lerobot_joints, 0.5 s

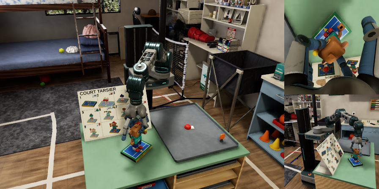R joints -21 58 55 59 2 66 107, 620 -255 155, 0 -1 -100, -83 -56 1, 39, tips 0 -30 156, 98 0 155, 0 28 157, -98 0 156. Torso joints 583. Base. Camera 1481 -499 839, -84 27 -47, 31 95 0
{"j1.pos": -20.9, "j2.pos": 58.1, "j3.pos": 54.7, "j4.pos": 58.9, "j5.pos": 1.5, "j6.pos": 66.0, "j7.pos": 106.9, "grip.pos": 24, "thumb_x.pos": 0.0, "thumb_y.pos": -29.6, "thumb_z.pos": 155.7, "index_x.pos": 97.6, "index_y.pos": 0.0, "index_z.pos": 155.3, "middle_x.pos": 0.0, "middle_y.pos": 28.5, "middle_z.pos": 156.7, "ring_x.pos": -97.9, "ring_y.pos": 0.0, "ring_z.pos": 156.0, "t1.pos": 583.3, "forward.pos": 0.0, "left.pos": 0.0, "turn_left.pos": 0.0}

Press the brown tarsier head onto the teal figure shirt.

{"j1.pos": -20.6, "j2.pos": 57.9, "j3.pos": 55.9, "j4.pos": 58.9, "j5.pos": 1.4, "j6.pos": 65.1, "j7.pos": 107.1, "grip.pos": 15, "thumb_x.pos": 0.0, "thumb_y.pos": -7.7, "thumb_z.pos": 145.0, "index_x.pos": 98.1, "index_y.pos": 0.0, "index_z.pos": 155.3, "middle_x.pos": 0.0, "middle_y.pos": -6.0, "middle_z.pos": 136.5, "ring_x.pos": -97.6, "ring_y.pos": 0.0, "ring_z.pos": 156.1, "t1.pos": 582.8, "forward.pos": 0.0, "left.pos": 0.0, "turn_left.pos": 0.0}
